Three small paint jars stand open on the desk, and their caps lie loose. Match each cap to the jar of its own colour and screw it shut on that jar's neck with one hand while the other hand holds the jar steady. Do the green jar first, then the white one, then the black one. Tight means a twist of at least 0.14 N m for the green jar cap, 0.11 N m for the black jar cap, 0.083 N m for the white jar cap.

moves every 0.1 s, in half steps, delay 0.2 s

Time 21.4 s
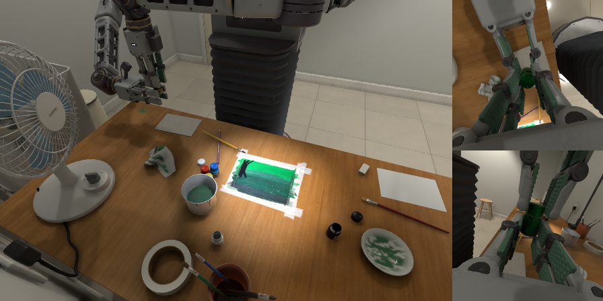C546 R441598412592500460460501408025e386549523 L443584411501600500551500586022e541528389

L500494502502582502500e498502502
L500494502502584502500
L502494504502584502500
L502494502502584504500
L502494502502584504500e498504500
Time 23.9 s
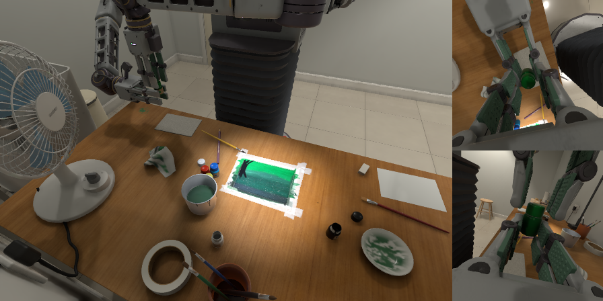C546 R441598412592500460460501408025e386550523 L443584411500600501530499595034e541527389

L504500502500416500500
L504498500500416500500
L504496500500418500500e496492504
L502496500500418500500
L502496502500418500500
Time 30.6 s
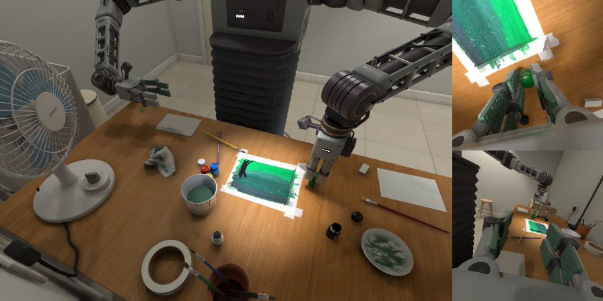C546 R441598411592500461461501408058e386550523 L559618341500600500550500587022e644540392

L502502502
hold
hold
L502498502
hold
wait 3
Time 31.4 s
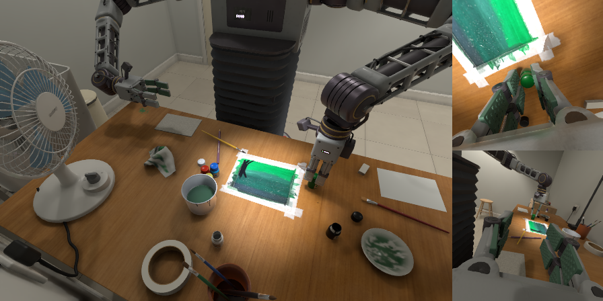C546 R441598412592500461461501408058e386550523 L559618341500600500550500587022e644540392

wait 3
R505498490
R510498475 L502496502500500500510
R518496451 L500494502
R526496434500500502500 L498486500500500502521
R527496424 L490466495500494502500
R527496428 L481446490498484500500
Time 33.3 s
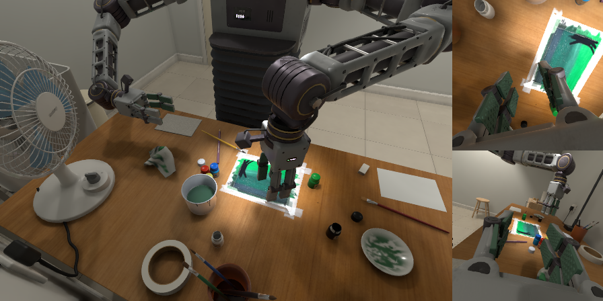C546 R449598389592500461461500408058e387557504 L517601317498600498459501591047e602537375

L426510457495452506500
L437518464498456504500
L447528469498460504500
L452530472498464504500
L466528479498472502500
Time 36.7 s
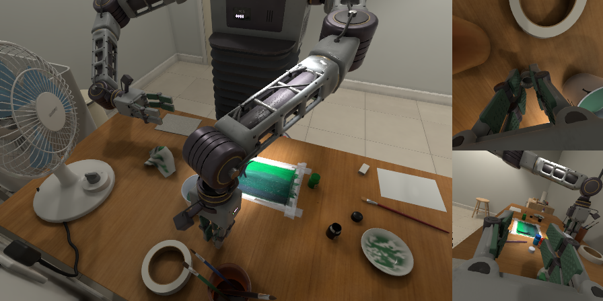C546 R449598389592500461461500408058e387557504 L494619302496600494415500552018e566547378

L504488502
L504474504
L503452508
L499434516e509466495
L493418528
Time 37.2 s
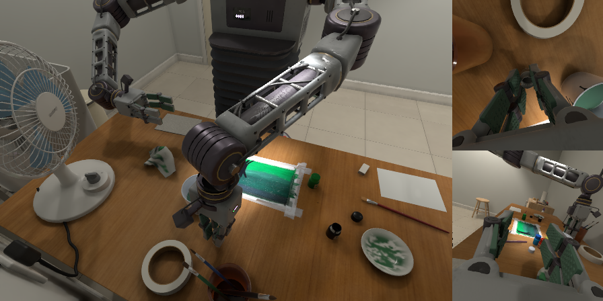C546 R449598389592500461461500408058e387557504 L494612303496600494415500552018e568545377

L490410539
L483426559
L475444576
L470464592
L465476601e508488499
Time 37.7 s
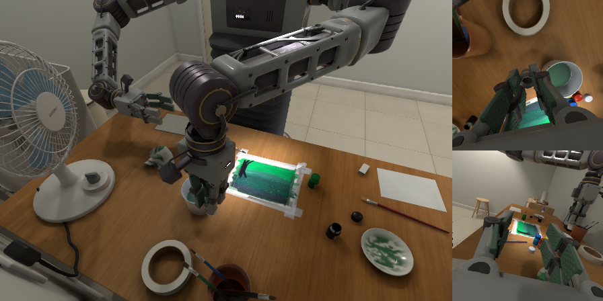C546 R449598389592500461461500408058e387557504 L489594317496600493415500552018e576535375

L462484607e500490500
L462482607e496490502
L462486607e490494503
L460484609
L462484609
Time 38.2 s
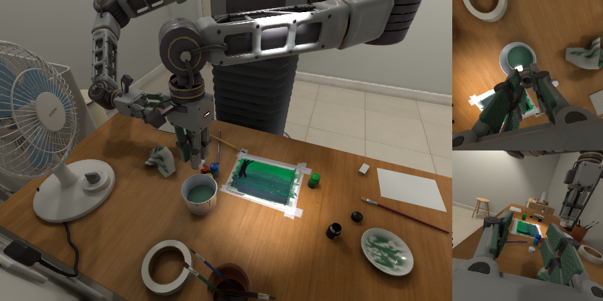C546 R449598389592500461461500408058e387557503 L478590345496600493415500552018e578531375

L462482607
L462484607
L462484607e461490509
L461484601
L460486591
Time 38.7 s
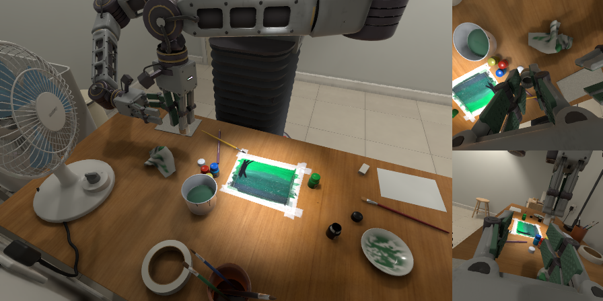C546 R449598389592500461461500408058e387557504 L467586373496600494415500552018e572530376

L455490570
L451492554
L452496538
L457498526e450498520
L470496515
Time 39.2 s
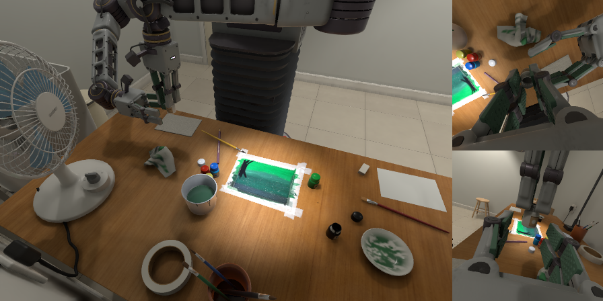C546 R449598389592500461461500408058e387557503 L454585388497600494415500552018e558529380

L481496508
hold
L500496502
hold
hold
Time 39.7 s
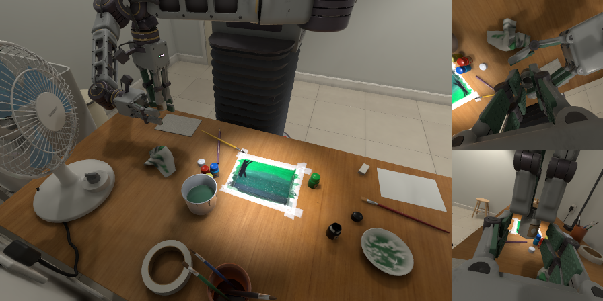C546 R449598389592500461461500408058e387557503 L450585390496600494415500552018e553528383

hold
hold
hold
L502498500
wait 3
R500496502500500502489
R498496504500500502478
R496496504
R498496504
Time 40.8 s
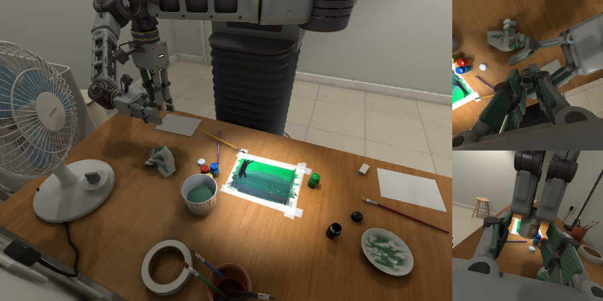C546 R448598389592501461461500408048e387557504 L450585389496600494415500552018e553528383

hold
hold
R502498502500500500464
hold
hold
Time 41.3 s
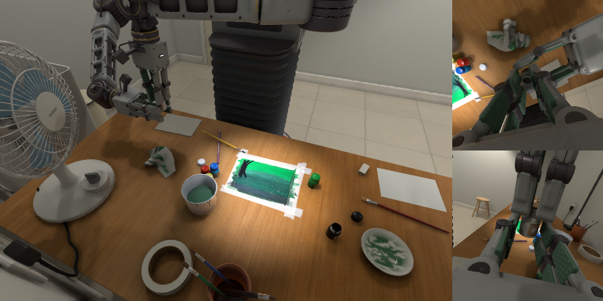C546 R448598390592500461461500408026e387557504 L450585389496600494415500552018e553528383

L504496500
hold
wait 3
L504494502498500500513
L504490502
L502480500500494500524
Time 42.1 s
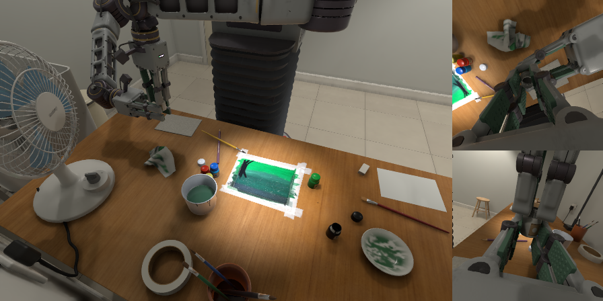C546 R447598390592501461461500408025e387557504 L450585389496600493415500552024e553528382

L502470500502486500500
L502466500502468502500
L502472500504442502500
L502480500504424502503e493488505
L502490502506418501500
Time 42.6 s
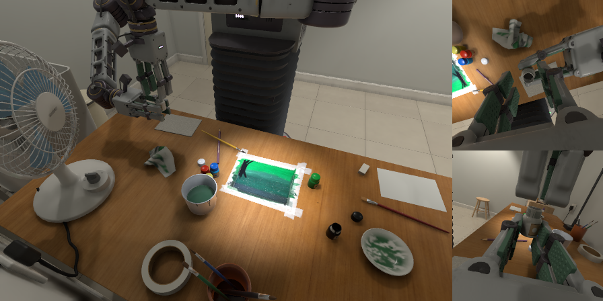C546 R447598390592500461461500408025e387557504 L450579389497600495403498523045e553526383

R502496500 L502496500506416501500
L502498500504416500500
L502496500504416502500e494496503
L504496502504416502500
L504496500504414500500
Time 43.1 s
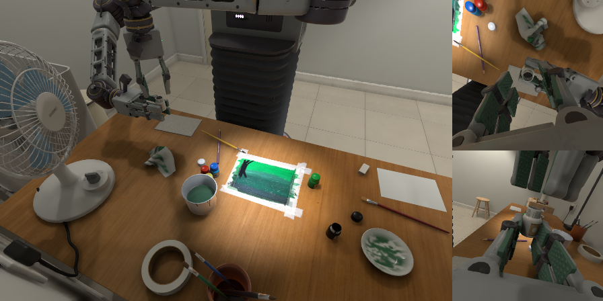C546 R447598389592500461461500408025e387557504 L450578389499600498411498455046e551525384

L502498500504424498500
L502498500502446500500
L502496502500470500500
L504496500500488500500
hold
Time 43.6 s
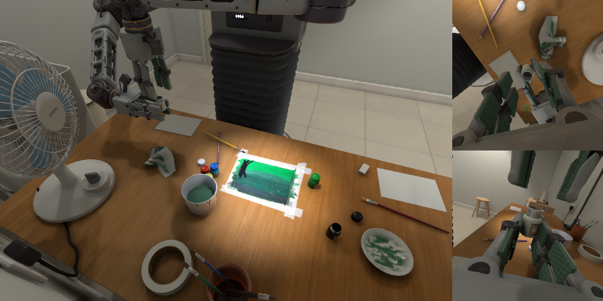C546 R447598389592500461461500408025e387557504 L450578389500600500449500414046e551525384

hold
hold
L515498491500504500500
L528498476500510500500e523498490
L550504454500518500500e546502480
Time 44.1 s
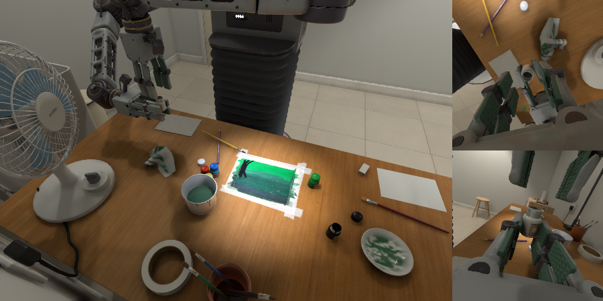C546 R447598390592500461461500408025e387557504 L451578388500600500449500414046e552525383

L568514438500524500500e563512474
L572538432500528500500e567524474
L570560438500530500500e558530479
L561582445500532500500
L553594453500532500500
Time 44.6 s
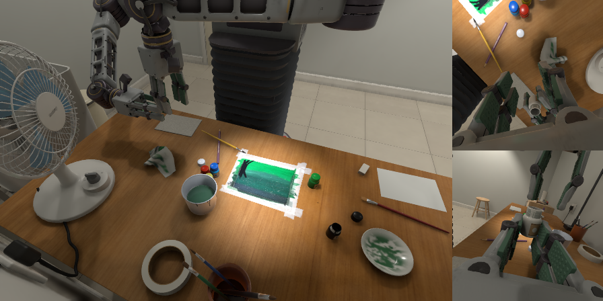C546 R448598389592501461461500408025e387557504 L468589372500600500430499429046e568528377

L542596462500528500500
L535590471500526500500e518540498
L524568482500520500500e510528499
L513540491500512500500
L510524499
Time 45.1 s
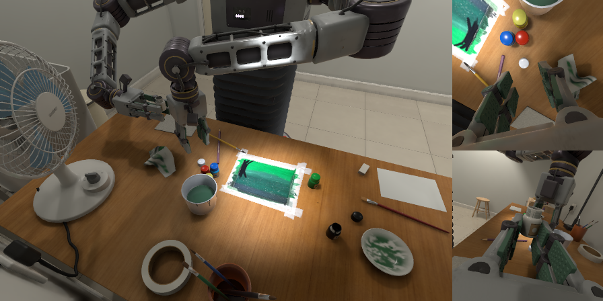C546 R447598389592501461461500408025e387556504 L477611363500600500415500447046e576539375

hold
L504496500
hold
L502500500
L504504500
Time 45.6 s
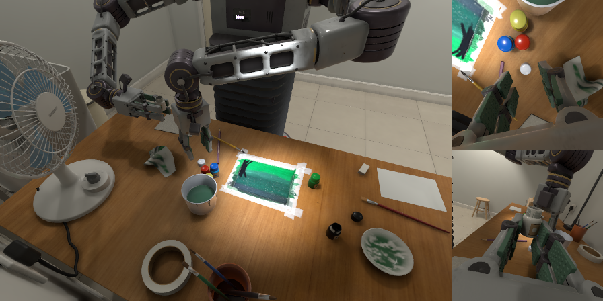C546 R447598390592500461461500408025e387557504 L478613363500600500415500448046e577541375

L508514501498500502500
L510528499
L508540499500500500497
L504542500500500500500
L502538502
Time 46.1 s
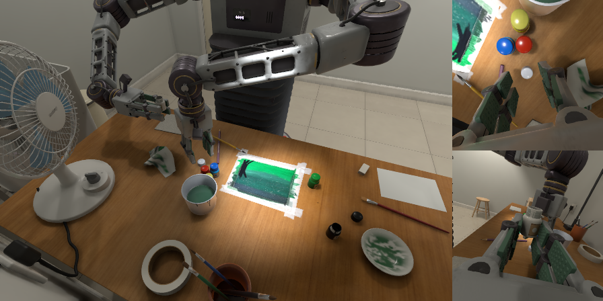C546 R447598390592500461461500408025e387557504 L479619362500600500415500448045e577544375

L502524502
L504510500
L504500500
hold
L502498502
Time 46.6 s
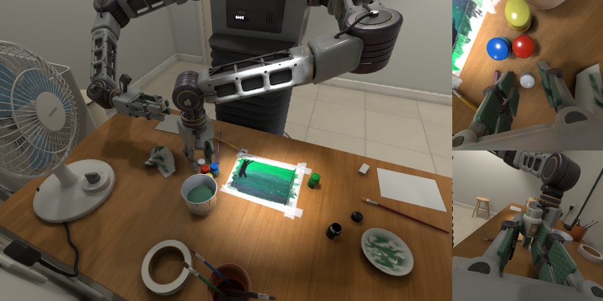C546 R447598390592500461461500408025e387557504 L479625362500600499415499448043e577547376

L502498502500500500460
L502498502500500500460
L502496500500500500460
hold
hold
hold
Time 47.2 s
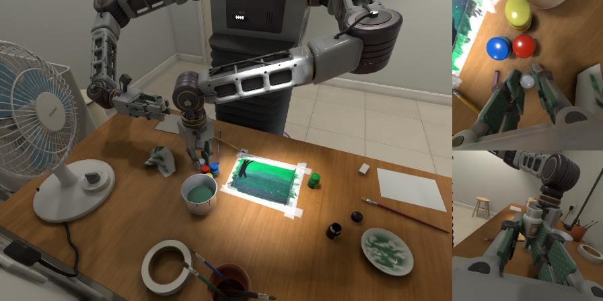C546 R447598390592500461461500408025e387557504 L479625362500600499415500448023e577547376

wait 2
L502488502e496492502
L502474502500498500500e496484500
L497448506500496500500
L493430511500492500500
L482404518500484500500
L475396528500478500500e476456502
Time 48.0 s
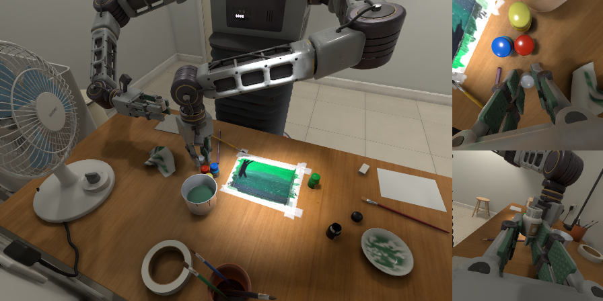C546 R447598390592500461461500408025e387557504 L478618363500600499416500446023e577542375

L467390533500476500500e469454505
L463390535500474500500e461454509
L460396539502474500500e453456512
L458404542502474500500
L449426552500474500500
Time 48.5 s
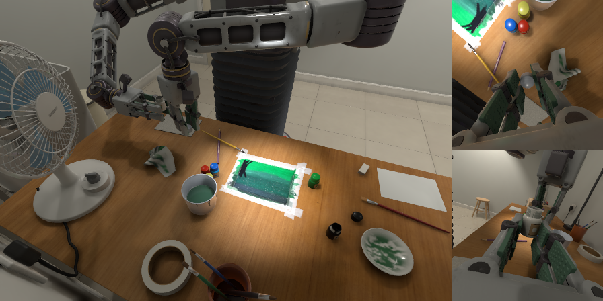C546 R447598390592500461461500408025e387557504 L470591371500600499429499430023e569530377

L438448561500474500500
L438480563500478500500
L443498557500482500500
L462510539500486502500e454500520
L480512522500492502500
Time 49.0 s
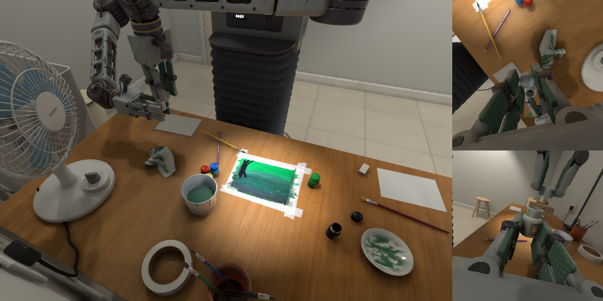C546 R447598390592500461461500408025e387557504 L453578386501600500447500415023e553525383

L495510508
L502508502
hold
hold
hold
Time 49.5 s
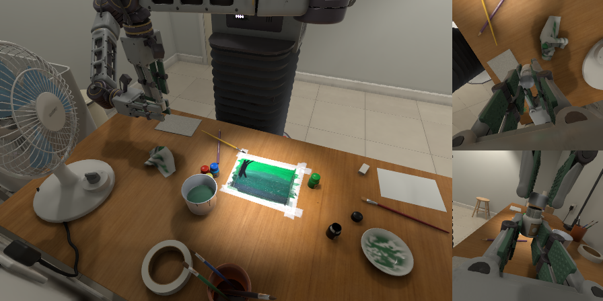C546 R447598389592500461461500408025e387557504 L450581389500600500450500413023e551526384

L504498502
L504500502
L504502502
L504504502
L504506500
L502508500
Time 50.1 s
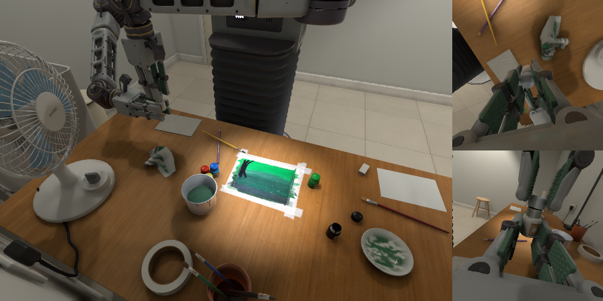C546 R447598390592500461461500408025e387557504 L450582389500600500450500413023e551526384

L502508502
L502508502
L504506502
R502496502500500500500 L504496502500500500500
hold
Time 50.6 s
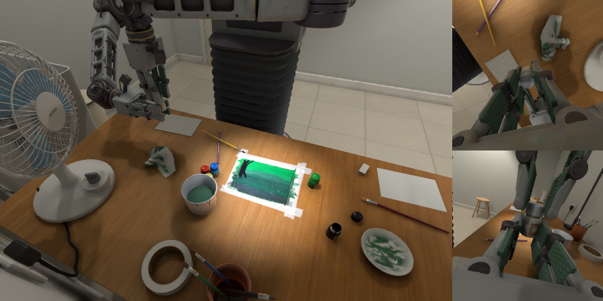C546 R447598390592501461461501408025e387557504 L450584389499600499450499413023e551527384

R502496500
hold
hold
hold
L504498502502506500500
L504498502502534500500
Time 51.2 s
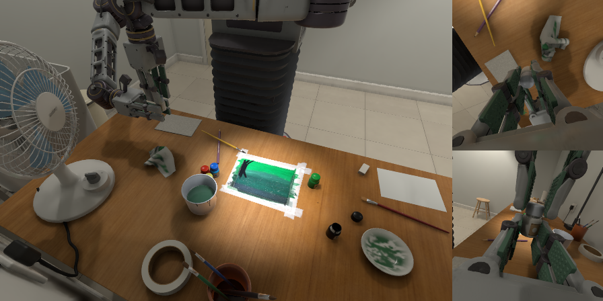C546 R447598390592500461461501408025e387557504 L450584389499600499450499413023e551527384

L504496502502564498500
L504496502500582498500
L502496502500584500500e492502503
L504498502502582500500
L504496500502582500500
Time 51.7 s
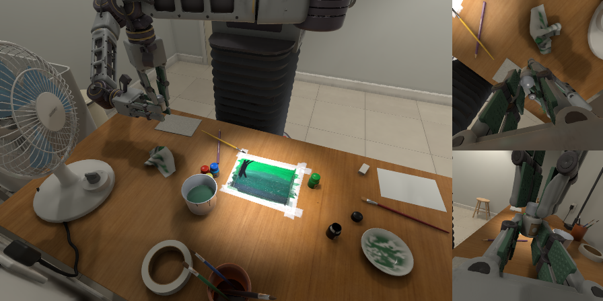C546 R447598390592500461461501408025e387557504 L450584389500600499412499452023e551528384

L504496500502584500500
L502496500500584498500e496502504
L502496502500582500500
L502496502500582500500
L504498502500584500500e496506502
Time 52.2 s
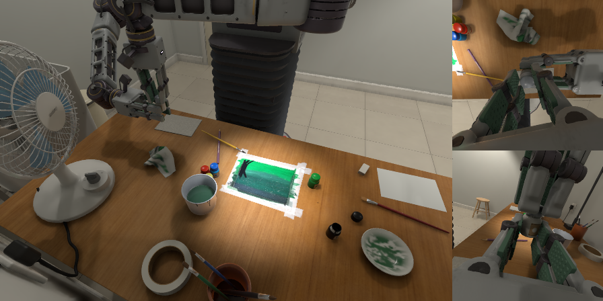C546 R447598389592500461461501408025e387557504 L450584389500600500403500526023e551529384

L502496500502584500500
L502496500502584500500
L502496502502584502500e496500502
L502496502502582502500
L502494502502582502500
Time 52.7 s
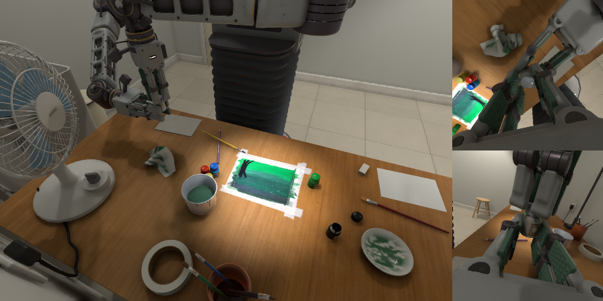C546 R447598390592501461461501408025e387557504 L450584389501600499456501590023e550530384

L502494502502582502500
L502496502502584502500
L502496502502584500500e498502502
L502496502502584500500
L502496504504584500500
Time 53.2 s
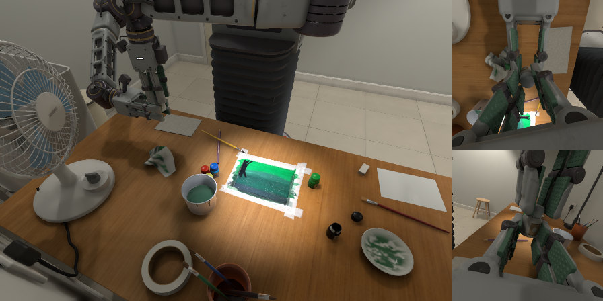C546 R447598390592500461461502408025e387557504 L450584389500600499530501595023e551530384

L504496504504584500500
R504498500 L504496502502584500500e496500502
L502496502502582500500
L502494504502584498500
L502494504502584498500
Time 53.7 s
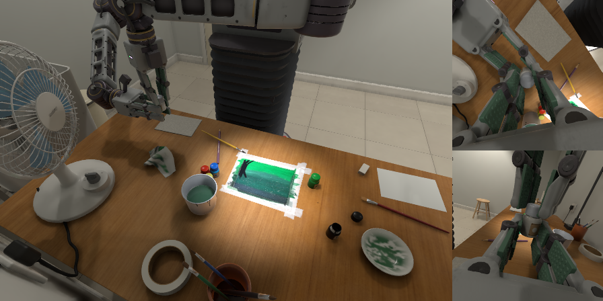C546 R447598390592500461461501408025e387557504 L450584389499600499584501554023e551531383

L504496502502584500500e496500502
L504496502502584500500
L504494502502578500500
L502494504500566498500
L502494504500548500511
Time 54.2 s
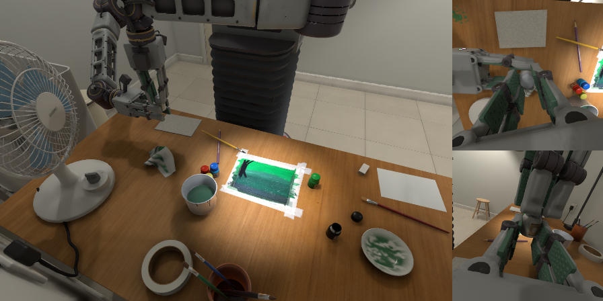C546 R447598390592500461461501408025e387557504 L450584389499600500598501481023e551531383

hold
L504494502502506500500
hold
L504498500500484500500
L502498500500452500500e494496503
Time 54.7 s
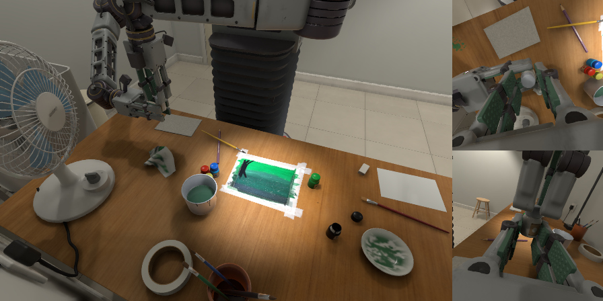C546 R447598390592500461461501408025e387557504 L450584389500600500592500461034e551532383

L502498500500426500500
L504498502500418500500
L504496500500418500500
L504496500500418500500e496498502
L502496500500418500500
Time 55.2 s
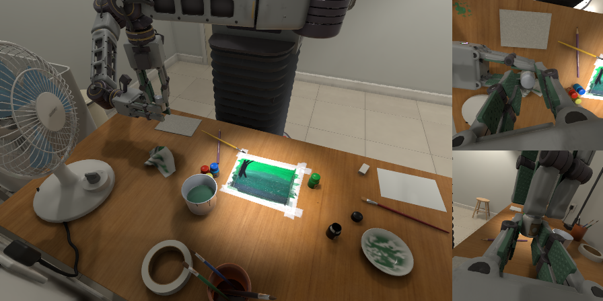C546 R447598390592500461461501408025e387557504 L450584389500600500596500527034e551532383

L502496502500416500500
L504500502500418500500e498504502
L502498502500416500500
L502496500500416500500e494496503
L504496502500416500500
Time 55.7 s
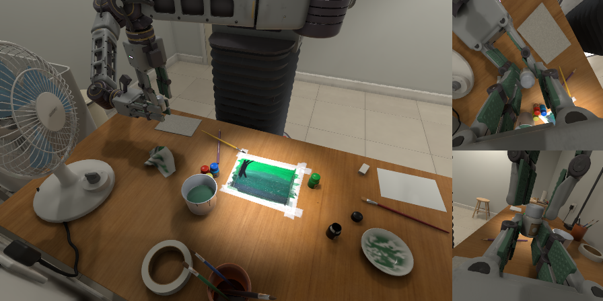C546 R447598390592500461461501408025e387557504 L450584389500600500557500582034e551531383

L504496500500418500500
L504498500500418500500e498496502
L502498500500416500500
L502496500500418502500
L502496502500416502500
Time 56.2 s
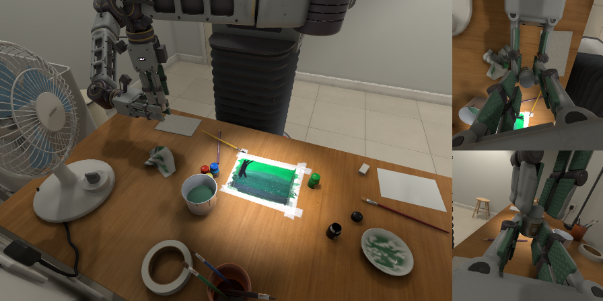C546 R447598390592500461461501408025e387557504 L450584389500600500484500599034e551530384

L504496500500416500500
L504498502500418500500e492494503
L502498502500418500500
L502496502500418500500
L504496502500438500500
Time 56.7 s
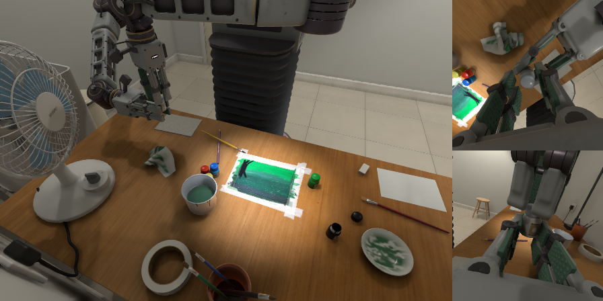C546 R447598390592500461461501408025e387557504 L450584389500600500416500554034e551529383

L504496500500470500500
hold
L502498502500500500466
L502498502
hold
